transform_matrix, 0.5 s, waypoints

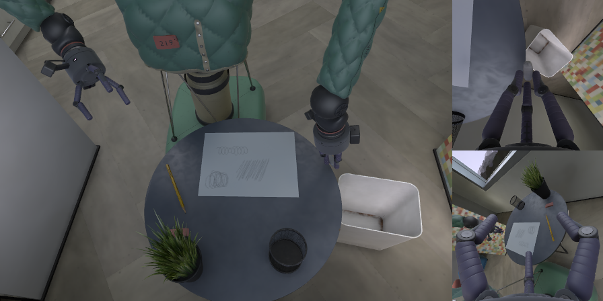R 401 -142 737, 71 60 -36, 57 -80 -21, 102. L 422 409 518, 4 22 -98, -83 55 9, 19. Camera 842 222 1259, -51 -13 -85, -7 99 -10
right matrix: 0.410 0.569 0.713 0.401 0.056 -0.796 0.603 -0.142 0.910 -0.207 -0.358 0.737; gripper: 0.102
left matrix: -0.558 -0.829 0.042 0.422 -0.805 0.553 0.217 0.409 -0.203 0.088 -0.975 0.518; gripper: 0.019

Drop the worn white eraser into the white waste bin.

right matrix: 0.409 0.569 0.713 0.402 0.056 -0.796 0.603 -0.142 0.911 -0.207 -0.357 0.737
left matrix: -0.303 -0.932 0.198 0.435 -0.912 0.344 0.223 0.540 -0.276 -0.113 -0.955 0.403; gripper: 0.007
